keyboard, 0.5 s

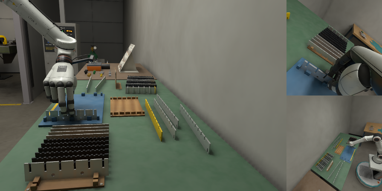R -291 291 809, 2 100 -8, 15 -8 -98, 3, tips 21 55 176, 34 79 178, 9 79 178, -15 61 80, -31 59 72. Base. Camera 344, 1 26 96, 100 -2 0

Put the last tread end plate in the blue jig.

> z8 thumb 0 -4 0 index 0 3 0 middle 0 4 0 ring 0 -2 6 little -1 -3 5
